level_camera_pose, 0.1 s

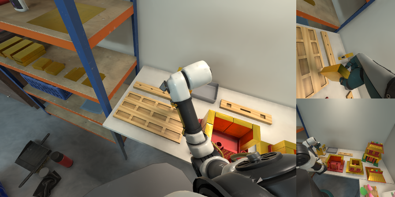R 164 483 422, 26 96 5, -21 0 98, 15, tips 15 25 124, 15 65 125, 6 44 66, -10 42 59, -22 41 53. Base. Camera 693, 1 79 61, 100 -1 0
R541621356526596505479500598015t500500500i500500500m500500500r500500500l500500500 B500500500

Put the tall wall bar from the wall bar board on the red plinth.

R540617357524597510462500593000t500506499i501495499
